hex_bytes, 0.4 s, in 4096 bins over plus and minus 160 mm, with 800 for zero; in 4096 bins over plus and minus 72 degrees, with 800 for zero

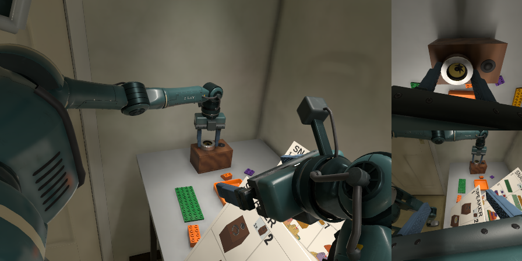R 109 261 350, -30 52 80, 88 -17 44, 110. L 78 565 952, 0 100 -1, 99 0 14, 57. Base. Camera 672, 3 47 88, 100 -6 0

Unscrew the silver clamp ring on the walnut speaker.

8008008008008008000008047FE7FE80080428D90F800800800
